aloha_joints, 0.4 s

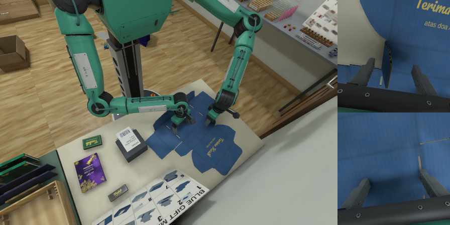R joints 30 14 -59 91 21 -86 49, 535 -15 817, 25 4 -97, 15 -99 0, 96. L joints 74 27 -108 81 79 -63 67, 607 141 852, 0 -1 -100, 14 -99 1, 72. Torso joints 774. Base. Camera 749 -364 1613, -36 37 -86, 61 79 9
[1.294, 0.472, -1.883, 1.414, 1.379, -1.099, 1.166, 0.66, 0.520, 0.240, -1.032, 1.595, 0.371, -1.502, 0.855, 0.87, 0.774, 0.000, 0.000, 0.000]

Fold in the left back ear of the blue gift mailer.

[1.301, 0.523, -1.875, 1.433, 1.388, -1.107, 1.127, 0.66, 0.510, 0.241, -1.037, 1.562, 0.378, -1.462, 0.838, 0.87, 0.773, 0.000, 0.000, -0.001]
